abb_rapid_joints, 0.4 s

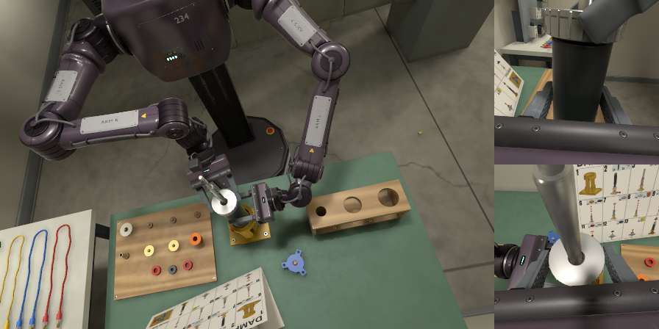R joints 93 24 -99 112 -72 -47 -12, 545 -23 1017, 74 7 -67, 9 -100 -1, 71. L joints 64 30 -102 63 5 59 -119, 546 -24 929, -10 -99 -10, -99 10 -1, 60. Torso joints 763. Base. Camera 816 133 1745, -44 -8 -89, 25 95 -21
T_ROB_R: MoveAbsJ [93.2,24.4,-99.4,111.7,-72.0,-47.4,-12.0], vmax, fine, tool0;
T_ROB_R: g_MoveTo 71.3;
T_ROB_L: MoveAbsJ [64.1,29.9,-102.0,63.2,4.6,59.0,-119.5], vmax, fine, tool0;
T_ROB_L: g_MoveTo 59.8;
Set_torso [763.1];
Set_base [0.0,0.0,0.0];

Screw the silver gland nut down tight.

T_ROB_R: MoveAbsJ [102.2,11.2,-108.5,106.0,-81.6,-40.1,13.7], vmax, fine, tool0;
T_ROB_R: g_MoveTo 88.3;
T_ROB_L: MoveAbsJ [64.0,29.7,-101.8,63.1,4.3,58.6,-118.9], vmax, fine, tool0;
T_ROB_L: g_MoveTo 49.8;
Set_base [0.0,0.1,0.0];
